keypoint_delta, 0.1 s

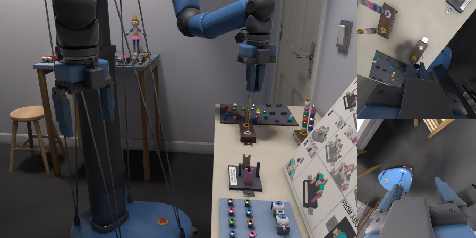R -186 235 604, 0 100 0, -61 0 -80, 94. L 219 244 896, 0 100 1, -98 0 -22, 14. Base. Camera 403, 0 36 93, 100 1 0

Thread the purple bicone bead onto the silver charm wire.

R500500500 L488500484513501500486501496 B500500500
